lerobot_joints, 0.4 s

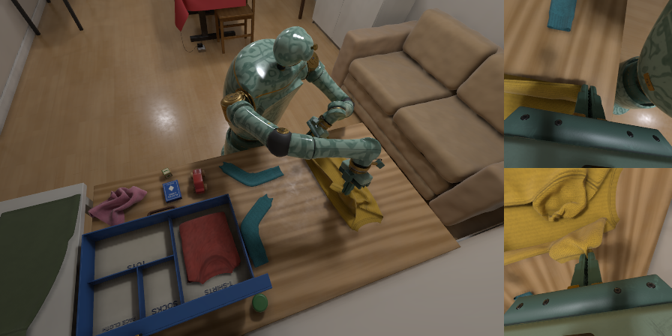R joints 128 16 -107 68 -118 107 -54, 682 -146 889, 17 -19 -97, 91 -34 22, 3. L joints 73 22 -55 124 122 -112 11, 383 -17 818, -26 -51 -82, -89 45 0, 3. Torso joints 135. Base. Camera 694 -720 1677, -37 40 -84, 70 71 4
{"right_j1.pos": 128.1, "right_j2.pos": 16.4, "right_j3.pos": -106.9, "right_j4.pos": 68.2, "right_j5.pos": -118.0, "right_j6.pos": 107.0, "right_j7.pos": -53.9, "right_grip.pos": 3, "left_j1.pos": 72.5, "left_j2.pos": 21.8, "left_j3.pos": -55.3, "left_j4.pos": 124.4, "left_j5.pos": 122.0, "left_j6.pos": -111.8, "left_j7.pos": 10.6, "left_grip.pos": 3, "t1.pos": 135.4, "forward.pos": 0.0, "left.pos": 0.0, "turn_left.pos": 0.0}

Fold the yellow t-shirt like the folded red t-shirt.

{"right_j1.pos": 130.1, "right_j2.pos": 23.9, "right_j3.pos": -106.8, "right_j4.pos": 75.3, "right_j5.pos": -117.5, "right_j6.pos": 107.9, "right_j7.pos": -51.6, "right_grip.pos": 1, "left_j1.pos": 76.4, "left_j2.pos": 18.5, "left_j3.pos": -59.0, "left_j4.pos": 123.8, "left_j5.pos": 121.2, "left_j6.pos": -112.4, "left_j7.pos": 15.4, "left_grip.pos": 0, "t1.pos": 135.5, "forward.pos": 0.1, "left.pos": -0.2, "turn_left.pos": 0.0}
